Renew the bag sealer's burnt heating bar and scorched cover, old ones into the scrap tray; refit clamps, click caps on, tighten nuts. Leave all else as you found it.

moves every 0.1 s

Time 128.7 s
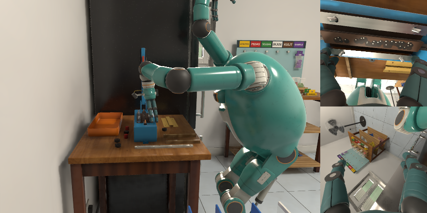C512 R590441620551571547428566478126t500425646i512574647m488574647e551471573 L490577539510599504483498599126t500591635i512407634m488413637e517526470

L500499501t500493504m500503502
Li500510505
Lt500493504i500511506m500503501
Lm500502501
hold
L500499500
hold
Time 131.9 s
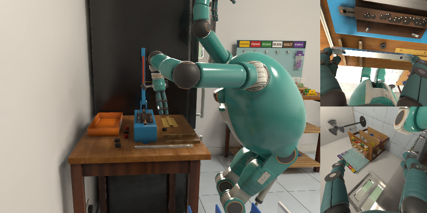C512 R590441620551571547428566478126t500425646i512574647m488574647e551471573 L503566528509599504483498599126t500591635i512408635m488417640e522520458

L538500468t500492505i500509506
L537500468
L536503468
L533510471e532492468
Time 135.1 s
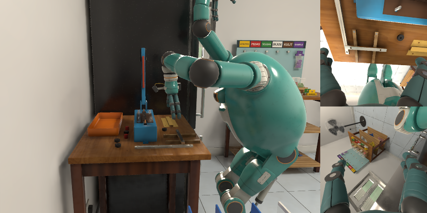C512 R590441620551571547428566478126t500425646i512574647m488574647e551471573 L511566517505600503487497599126t500599628i512401631m488402631e534517443

L444501531499504507500
L444503531499504508500
L445503530500504508500
L448503529500504507500
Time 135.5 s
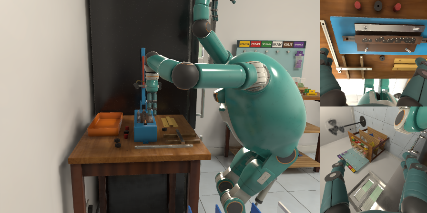C512 R590441620551571547428566478126t500425646i512574647m488574647e551471573 L487567530496600502493497600126t500599628i512401631m488402631e521521460

L452503526499503507500
L464502519499502506500
L477502512500502504500
L488501506
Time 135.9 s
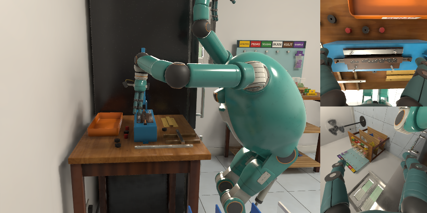C512 R590441620551572547428566478126t500425646i512574647m488574647e551471573 L473567537490599502497498600126t500599628i512401631m488402631e516521472

L495501503
hold
hold
hold
L499513500
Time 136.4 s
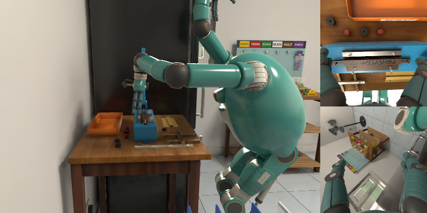C512 R590441620551571547428566478126t500425646i512574647m488574647e551471573 L472568538489599502497498600126t500599628i512401631m488402631e515522473

L499525500t500496504i500504503m500505503
L499526500t500495504i500511507m500506503
L499518500t500495504m500506503e500505500
L500510500t500494504i500503501m500505503
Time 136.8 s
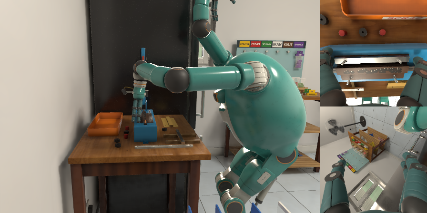C512 R590441620551571547428566478126t500425646i512574647m488574647e551471573 L472577538489599502497498600126t500595632i512409636m488406633e516526472

Lt500496504i500502501m500500501
Li500502501m500499500
Lt500502499i500501501m500501501
Lt500499500i500504502m500506503
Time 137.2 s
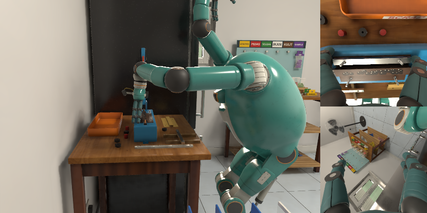C512 R590441620551571547428566478126t500425646i512574647m488574647e551471573 L472578538489599501497498600126t500592634i512409636m488404633e516525472

L500500500t500497501i500505503
L500499501t500495503i500506504m500507504
Li500505503m500505503
hold
L501499501m500505503
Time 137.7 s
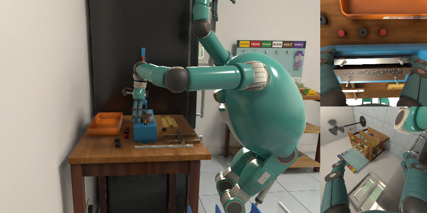C512 R590441620551571547428566478126t500425646i512574647m488574647e551471573 L472577538489599501497498600126t500591635i512412638m488406633e516525472

Lm500506504
L500499501t500495503i500504502m500507504
L500498501m500508505
Lt500494503i500504502m500509505
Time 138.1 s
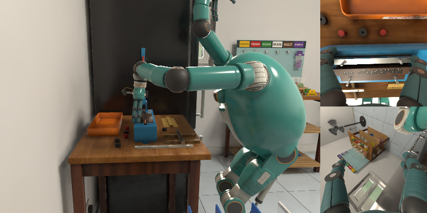C512 R590441620551571547428566478126t500425646i512574647m488574647e551471573 L472577538489599502497498600126t500590636i512414639m488406633e516525472

Lt500493504m500510506
Li500503502m500511506
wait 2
Li500502501m500512507
hold
L500499501
hold
L500498500
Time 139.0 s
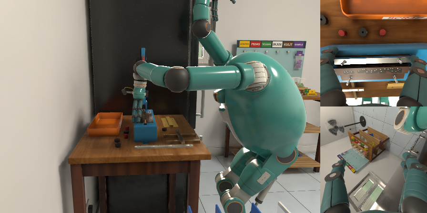C512 R590441620551571547428566478126t500425646i512574647m488574647e551471573 L472577538489599502497498600126t500589636i512416640m488406633e516525472

L500498500i500500499m500513507
L500497500i500505502
L500497500
L500495501
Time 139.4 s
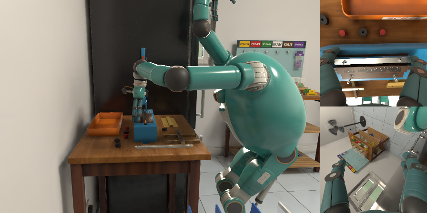C512 R590441620551571547428566478126t500425646i512574647m488574647e551471573 L472575538489599502497498600126t500589636i512419641m488406634e516525472

L500495501
L500494501
L500494501
L500495501
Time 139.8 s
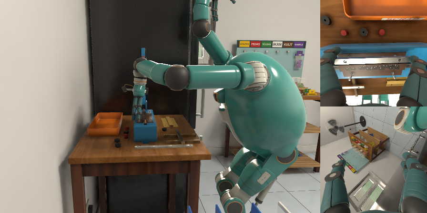C512 R590441620551571547428566478126t500425646i512574647m488574647e551471573 L472573538489599502497498600126t500589636i512420642m488406634e516523472

L500497501
hold
hold
hold
L500497501
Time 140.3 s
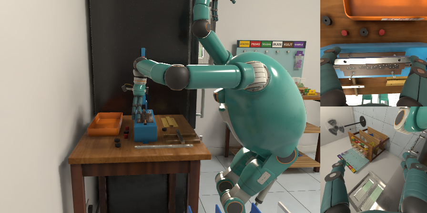C512 R590441620551571547428566478126t500425646i512574647m488574647e551471573 L472573538489599502497498600126t500589636i512420642m488406634e516523472

L500495501
L500495501
L501494500
L503489497
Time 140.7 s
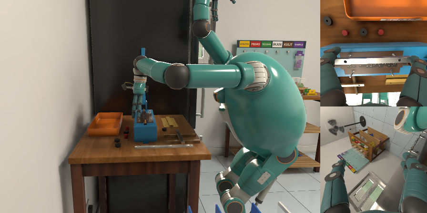C512 R590441620551572547428566478126t500425646i512574647m488574647e551471573 L472570538489599502497498600126t500590636i512420642m488407634e515522473

L507485493
L520488484
L533494474
L539499468
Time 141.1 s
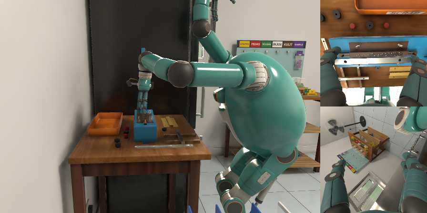C512 R590441620551571547428566478126t500425646i512574647m488574647e551471573 L480566531489599502497498600126t500590636i512420642m488407634e519520464

L539500468
L539500469
L539500469
L539503469
